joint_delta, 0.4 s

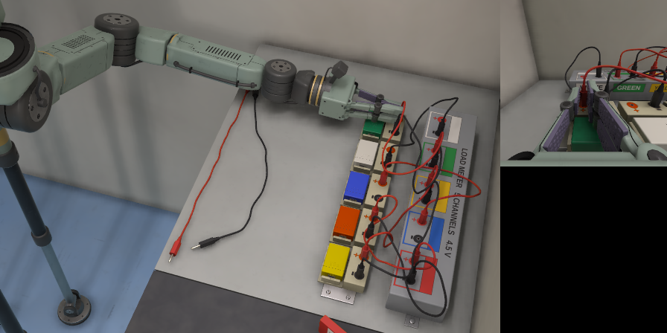R joints -73 68 95 94 11 -4 102, 931 125 53, 95 -32 -6, -32 -95 0, 11. Torso joints 619. Base. Camera 621 -873 1084, 1 64 -77, 100 -2 -1

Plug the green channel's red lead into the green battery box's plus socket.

R502519507505491490491495 B500500500
